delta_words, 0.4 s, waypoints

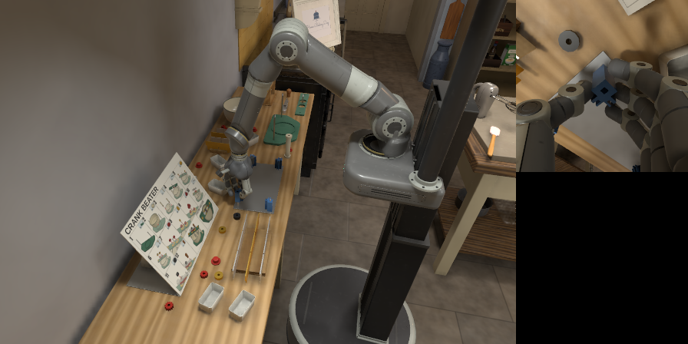R -64 952 1111, -2 100 3, -57 -3 82, 19, tips 0 -21 176, 30 15 177, 0 22 179, -30 16 177. Base. Camera 1036, 1 61 79, 100 -1 0

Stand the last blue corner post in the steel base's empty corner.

R right 1 down 29 close 15t500503499i500499500m500494499r500499500
